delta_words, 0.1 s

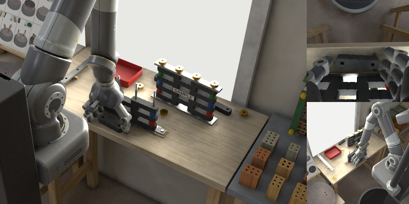R -89 1107 1236, 7 99 10, -82 0 57, 115, tips 0 -70 176, 30 68 178, 0 68 178, -30 68 178. Base. Camera 1975, 4 63 77, 100 -6 0

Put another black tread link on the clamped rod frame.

R away 1 tipaway 0 open 1t500500500m500501500r500500500 B500500500
